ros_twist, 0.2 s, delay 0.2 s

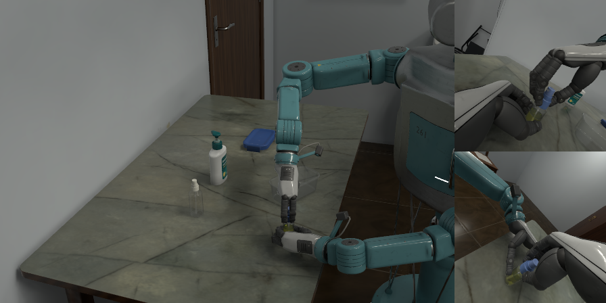R 574 -57 82, 0 0 -100, 58 81 0, 13, tips 9 33 123, 23 61 125, 4 61 125. L 576 -54 38, -30 -90 -31, -95 31 1, 23, tips 15 -29 124, 20 -66 125, 3 -67 124. Camera 1168 910 866, -35 -81 -46, -91 42 -4

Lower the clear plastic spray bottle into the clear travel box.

right_twist: {linear: {x: 0.000, y: 0.000, z: 0.000}, angular: {x: 0.00, y: -0.01, z: -0.19}}
right_gripper: {position: 0.000}
right_thumb: {thumb_x: 0.005, thumb_y: 0.000, thumb_z: -0.005}
right_index: {index_x: 0.000, index_y: 0.000, index_z: 0.000}
right_middle: {middle_x: 0.000, middle_y: 0.000, middle_z: 0.000}
left_twist: {linear: {x: 0.000, y: 0.000, z: 0.000}, angular: {x: 0.00, y: 0.00, z: 0.00}}
left_gripper: {position: 0.008}
left_thumb: {thumb_x: 0.000, thumb_y: 0.000, thumb_z: 0.000}
left_index: {index_x: 0.000, index_y: 0.000, index_z: 0.000}
left_middle: {middle_x: 0.000, middle_y: 0.000, middle_z: 0.000}
